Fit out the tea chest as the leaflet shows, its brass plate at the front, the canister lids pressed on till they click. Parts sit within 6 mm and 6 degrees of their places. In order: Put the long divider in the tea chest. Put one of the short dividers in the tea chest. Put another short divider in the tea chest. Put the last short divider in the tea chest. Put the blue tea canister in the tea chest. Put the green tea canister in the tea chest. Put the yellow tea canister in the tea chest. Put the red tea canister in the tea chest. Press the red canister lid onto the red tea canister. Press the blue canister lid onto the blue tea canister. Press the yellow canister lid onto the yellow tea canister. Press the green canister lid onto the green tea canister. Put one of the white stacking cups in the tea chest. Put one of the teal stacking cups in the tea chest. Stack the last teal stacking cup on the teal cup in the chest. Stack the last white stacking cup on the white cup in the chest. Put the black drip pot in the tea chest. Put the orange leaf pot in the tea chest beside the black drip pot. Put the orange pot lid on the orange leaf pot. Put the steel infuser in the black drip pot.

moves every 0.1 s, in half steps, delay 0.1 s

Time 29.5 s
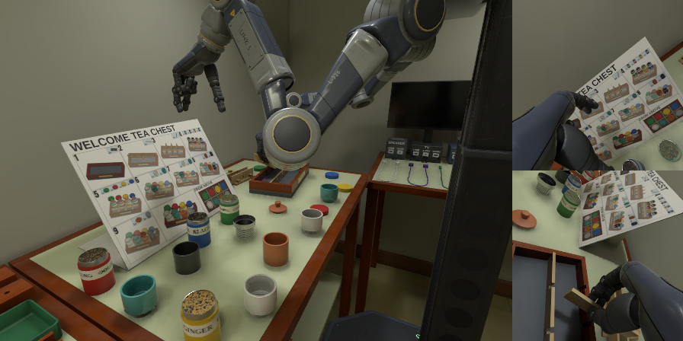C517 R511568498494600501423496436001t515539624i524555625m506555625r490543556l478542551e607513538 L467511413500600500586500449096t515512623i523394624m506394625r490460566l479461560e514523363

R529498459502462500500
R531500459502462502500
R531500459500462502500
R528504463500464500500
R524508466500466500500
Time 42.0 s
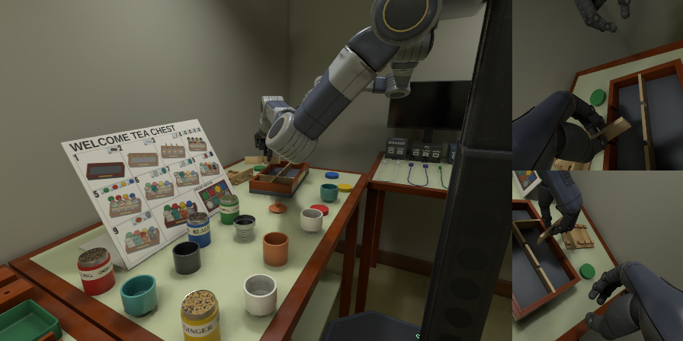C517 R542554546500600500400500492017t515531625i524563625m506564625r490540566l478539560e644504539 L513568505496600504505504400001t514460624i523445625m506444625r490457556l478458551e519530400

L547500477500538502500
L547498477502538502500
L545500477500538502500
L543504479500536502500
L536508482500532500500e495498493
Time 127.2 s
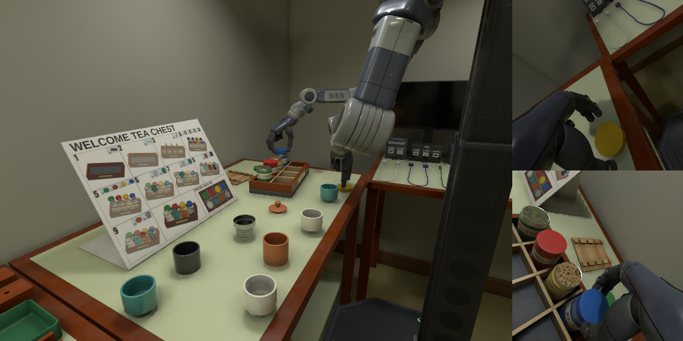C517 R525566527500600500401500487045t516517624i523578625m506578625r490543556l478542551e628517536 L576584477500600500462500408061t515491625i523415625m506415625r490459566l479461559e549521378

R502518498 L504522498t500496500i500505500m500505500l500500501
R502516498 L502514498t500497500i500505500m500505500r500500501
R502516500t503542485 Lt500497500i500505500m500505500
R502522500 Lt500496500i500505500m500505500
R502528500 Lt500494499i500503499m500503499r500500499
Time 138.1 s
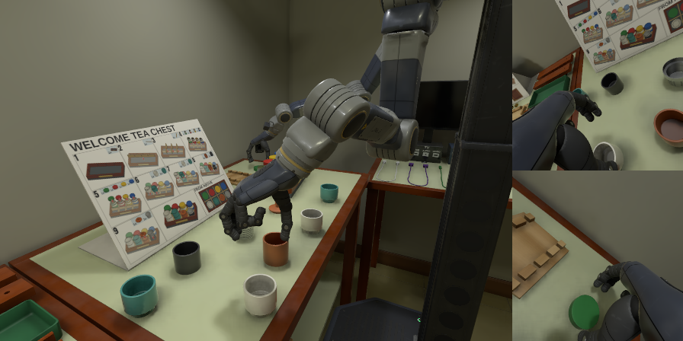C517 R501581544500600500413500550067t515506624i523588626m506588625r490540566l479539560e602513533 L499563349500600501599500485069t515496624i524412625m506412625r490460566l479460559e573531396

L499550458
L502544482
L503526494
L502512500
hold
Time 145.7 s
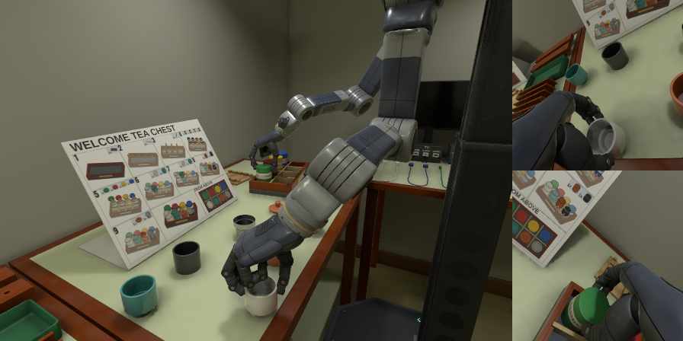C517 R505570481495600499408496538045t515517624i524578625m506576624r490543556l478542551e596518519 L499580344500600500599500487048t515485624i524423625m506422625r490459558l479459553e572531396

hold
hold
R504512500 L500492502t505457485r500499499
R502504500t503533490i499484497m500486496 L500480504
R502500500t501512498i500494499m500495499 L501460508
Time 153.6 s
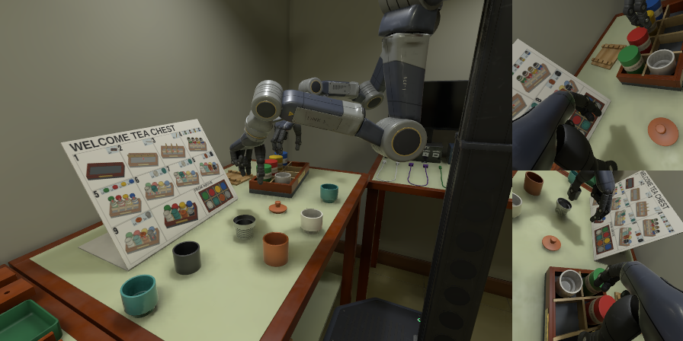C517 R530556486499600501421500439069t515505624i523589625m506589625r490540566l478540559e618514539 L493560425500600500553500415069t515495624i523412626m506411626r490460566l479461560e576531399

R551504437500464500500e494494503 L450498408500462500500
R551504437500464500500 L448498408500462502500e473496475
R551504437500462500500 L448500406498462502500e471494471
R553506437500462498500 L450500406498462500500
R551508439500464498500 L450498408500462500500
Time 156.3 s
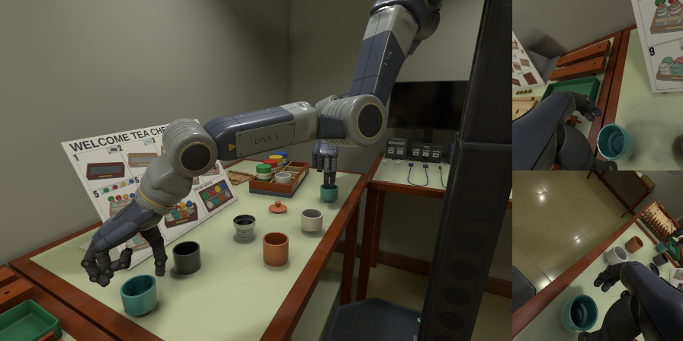C517 R556572453500600500474500404069t515505624i523589625m506589625r490540566l478540559e613516535 L447572345500600500599500513069t515495624i523412626m506411626r490460566l479461560e544518377

hold
hold
R502506502
R504516502t500502500i500499500
R506526505t501508500i500496500m500497500r500500499
R504530504t500504500r501500500
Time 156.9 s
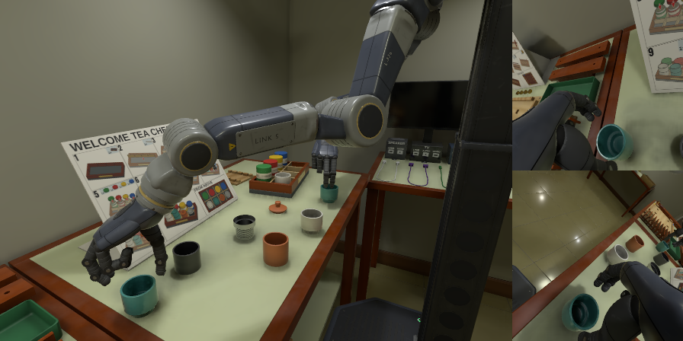C517 R556574454500600501474501403067t515506624i523588625m506589625r490540566l478540559e614517534 L446572345500600500599500513069t515495624i523412626m506411626r490460566l479461560e544518377

R502526502498500500500t500505500i500494500m500495500r500500501
R504518500t500505500i500494500m500495500r500500501
R504510500i500495500m500495500
Rt500504500i500495500m500495500
Rt500499500i500500501m500495500
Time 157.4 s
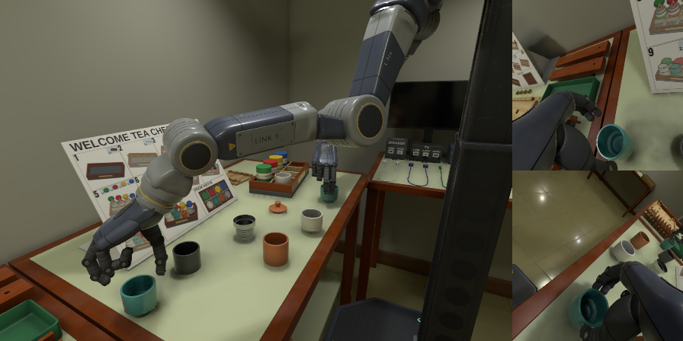C517 R556580454500600500474500403053t515513624i523580625m506581625r490540566l478540559e615518533 L446572345500600500599500513069t515495624i523412626m506411626r490460566l478461560e544518377

Rm500495500
Rt500501500m501500500
Rt501511499i500495499m500498499r500500498l500500499
Rt501520498i499491499m500494499r500500497l500500497
Rt501524496i499488498m500489498r500500497l501500497
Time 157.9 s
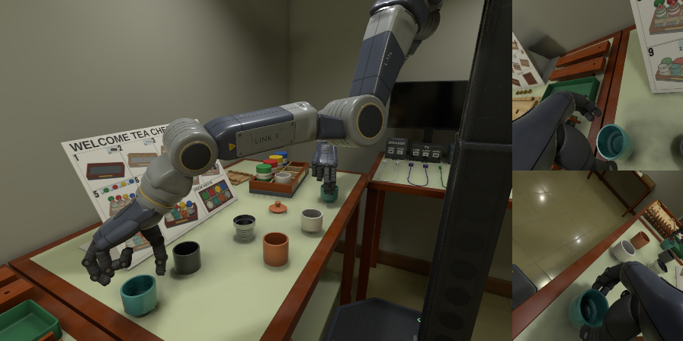C517 R556580454500600500474500403050t515514624i524579626m506579625r490540565l478540559e615518533 L447572345500600500599500513069t515495624i523412626m506411626r490460566l479461560e544518377

Rr500500497
Rt502523496i499486498m500488497r500500497l501501498
R502498500r500500497l500500498
R502490500r500500497l500500498
R502480500t502524495r500500497l500500498
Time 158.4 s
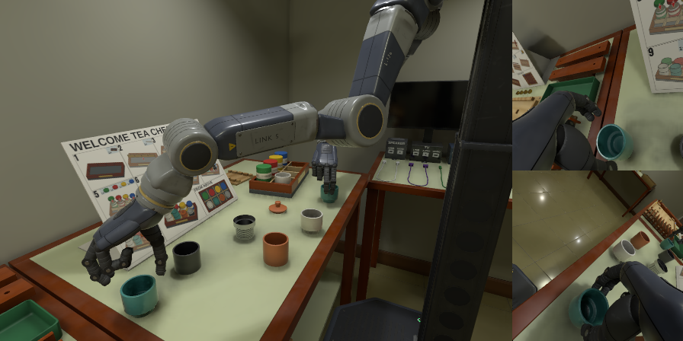C517 R556579454500600500474500403048t515515624i524579626m506578625r490540561l479540555e615518533 L447572345500600500599500513069t515495624i523412626m506411626r490460566l479461560e544518377

R502458502
R500436502r500501498l500501498
R485422504500496500500e468478517
R467422508500492500500e446470516
R442442514500482500500r499501499l500501499e425462508
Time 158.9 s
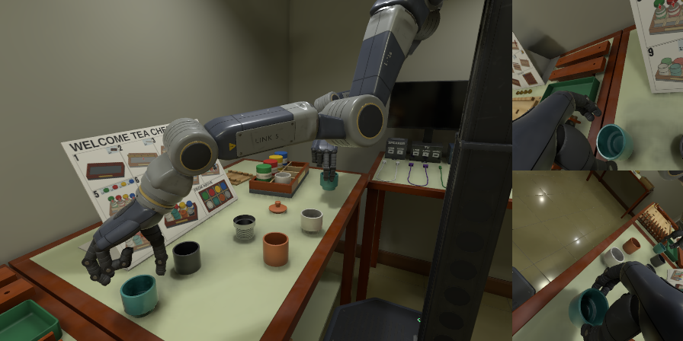C517 R552563455500600500477500403048t515515624i524579626m506578625r490541557l478541552e609513537 L447572345500600500599500513069t515495624i523412626m506411626r490460566l479461560e544518377

R423466520500470500500
R414484529500464500500 L502498500
R419494541500462500500r500501499
R435496559500462502500
R455496578500464502500
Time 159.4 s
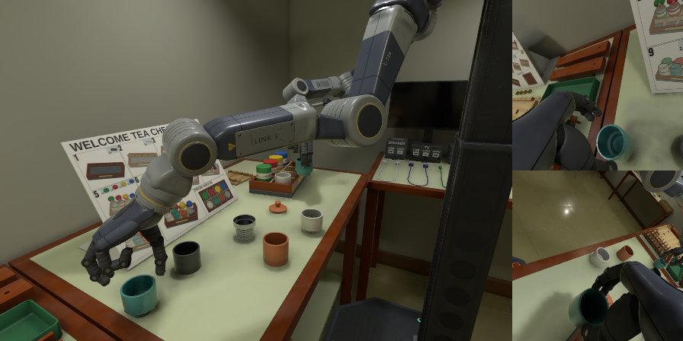C517 R533558463501600500506500400048t515515624i524579626m506578625r490542556l478542551e588502535 L446572345500600500599500513069t515495624i523412626m506411626r490460566l479461560e544518377

R478498594500464502500
R493500600500466500500e484470514
R499512586500472500500
R499524562500478500500
R502526532
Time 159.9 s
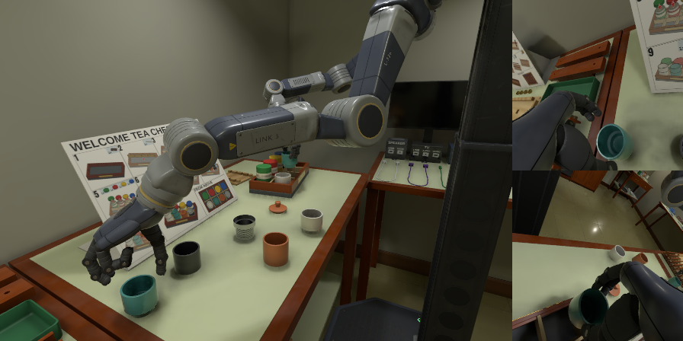C517 R527560486500600499535499406048t515515624i524579626m506578625r490542556l478542551e584497536 L447572345500600500599500513069t515495624i523412626m506411626r490460566l479461560e544518377

R503518510502496500500
R504510500
hold
hold
hold
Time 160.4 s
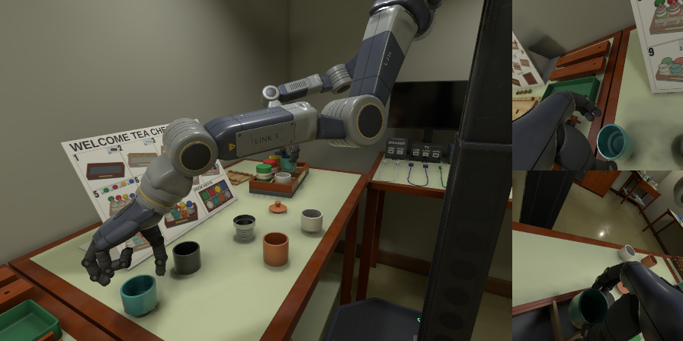C517 R527563489500600500538500408048t515515624i524579626m506578625r490542556l478542551e584497536 L447572345500600500599500513069t515495624i523412626m506411626r490460566l479461560e544518377

R502508504 L504506502
R502518504 L506514503t500498500i500502500m500503500
R502526502t503524495r500501500 L506524503t500494500r500500499l500500499
R502528502 L506528503t500497500i500502500r499500500
R504532500 L504524502t500496500i500504500m500505500r500500501
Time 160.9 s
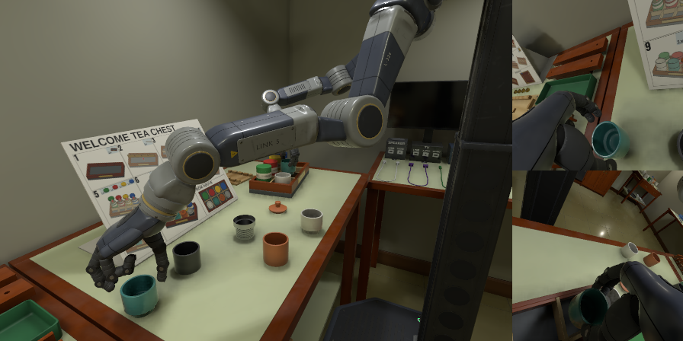C517 R527569489500600500538500408048t516515624i524579626m506578625r490543556l478542551e584499534 L447577346500600500599500513063t515491625i523413626m506414626r490460566l478461559e544518377

R504534500 L504516502t500496500i500504500m500505500r500500501
R504528500 L502506500i500504500m500505500l501500500
R502518502 Lt500496500i500505500m500505500
R502508500 Lt500496500i500505500m500505500
Lt500501500i500505500m500501500
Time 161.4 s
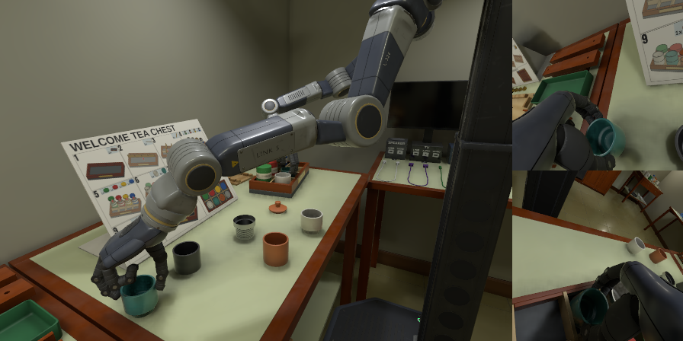C517 R527575490500600500538500408048t516515624i524579626m506578625r490543556l478542551e583501531 L447580346500600500599500513052t515487625i523420626m506420626r490460567l479461559e544518377

R504500500 Li500501500
Lt500491499i500503499m500505498r500500499
Lt501481498i500507499m500509498r500500497l500500498
Lt502475496i499510499m500512497
Li499510499r500500497l501500497
Lt502476495i499512498m500513497r500500497
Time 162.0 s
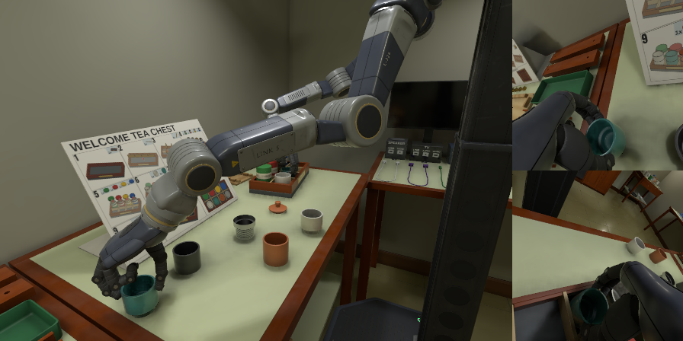C517 R527575490500600500538500408048t516515624i524579626m506578625r490543556l478542551e583501531 L447580346500600500599500513049t515485624i524422625m506421625r490460564l479461557e544518377

Rt501518497i499490499m499491498 Lr500500497l501499497
Rt500506500i500497500m500497500 L502490500r500500497
R504498500t500499500i500501500m500501500 L504478502
Rt500498500i500502500m500502500 L504456504r500499497l500500498
Rt500498500i500503500m500503500 L507434509
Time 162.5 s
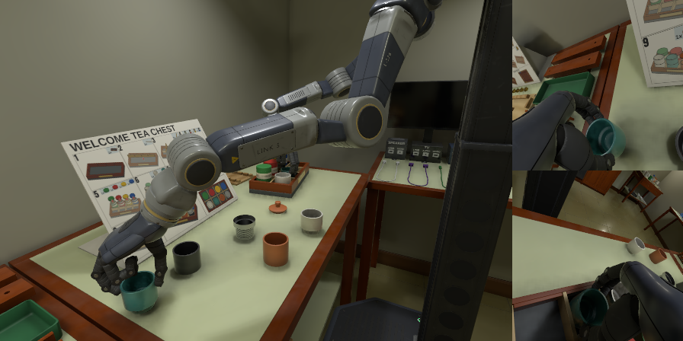C517 R527575489500600500538500408052t516512624i524580626m506579625r490543556l478542551e583501531 L447575346500600500599500513049t515486624i524422625m507422625r490460560l479460554e545519377

R502498500t500497500i500504500m500504500 L514416522500502500500
R502496500t500496500i500504500m500505500r500499502l501498502 L524412539500506500500r500499498l500499499
R504490500r500498506l500499503 L538428560500516500500
R504482500t499499500r500499504l500498506e499490510 L546448577502528500500
R506464503l500500504e502486518 L550470590502532498500r499499499l500499499
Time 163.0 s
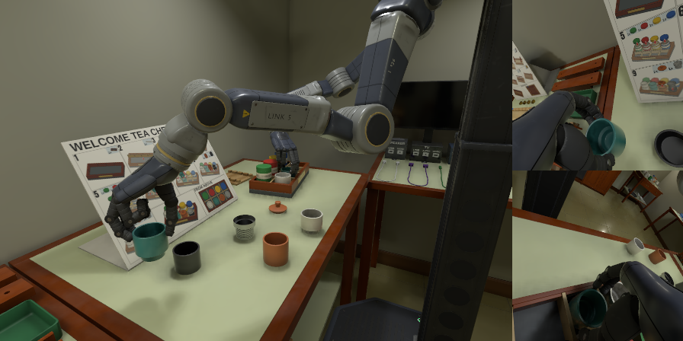C517 R527573489500600500538500408061t516508624i524585626m506585625r490541561l478540555e584500532 L454556359499600500600501502049t515485624i524422625m507422625r490459557l479459552e552523382

R511444507t499496500i500504500m500504500r500500502l500500502e511486527 L554486594500530498500
R525428515500502500500t500496500l501500502e528486541 L556496597500530500500
R542424525500506500500r500500502l500500502e544488553 L556498597502530500500
R562436537500516500500r500500502 L556498597502528498500
R577454547500526500500r500500502l500500501 L556498599500528498500
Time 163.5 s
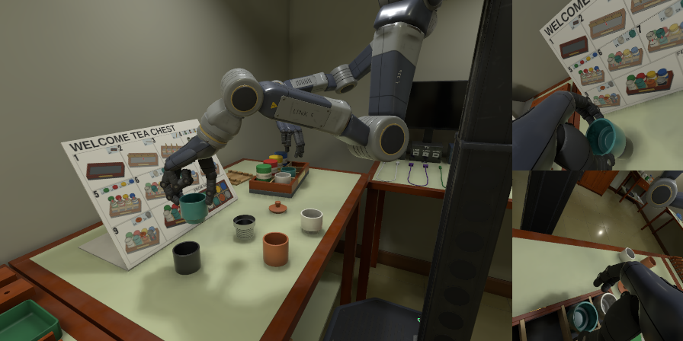C517 R536556495500600501533501405068t515505624i524589626m506588625r490541563l478540558e595498544 L469554384500600500597500475049t515485624i524422625m507422625r490458556l478458551e564529391

R585474550498528500500 L556498597500528500500
R587490550498526498500r500499501e613520531 L554498596502528500500
R587498552500526498500r500499501l501499501e612514520 L554500594502526500500
R583498549500524498500r500499501e612512508 L554500594500526498500
R570500542500520498500e595510498 L552498592500528498500
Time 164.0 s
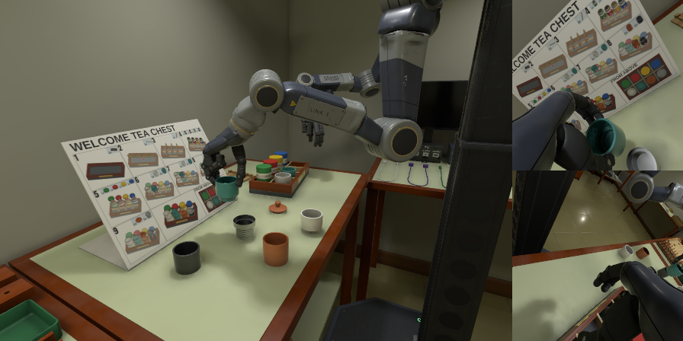C517 R559553508500600500508500400069t515505624i524589626m506588625r490540566l479539560e627503552 L483554410500600500587500451049t515485624i524422625m507422625r490458556l478458551e576531399

R555500532500516498500e571506496 L552498592500528500500
R534504520 L552500592502528500500
R517506508500504500500 L552500594502528500500
L552500594500526500500
L554500593500526500500
